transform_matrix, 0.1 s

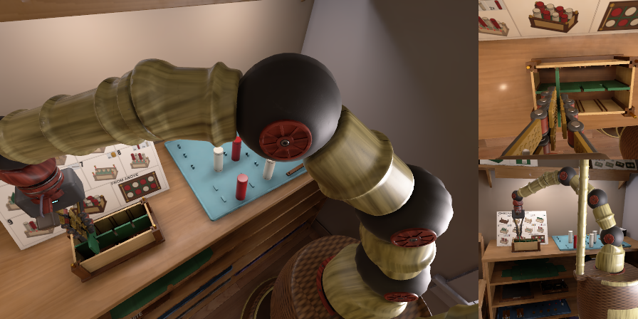R 446 552 929, 0 0 -100, 5 -100 0, 4. Base. Camera 58 383 1458, 58 -38 -72, -49 -87 7
matrix: 0.999 0.051 0.003 0.446 0.051 -0.999 0.003 0.552 0.003 -0.002 -1.000 0.929; gripper: 0.004
base: 0.000 0.000 0.000

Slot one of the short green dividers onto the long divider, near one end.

matrix: 0.999 0.051 0.004 0.446 0.051 -0.999 0.003 0.552 0.004 -0.003 -1.000 0.922; gripper: 0.000
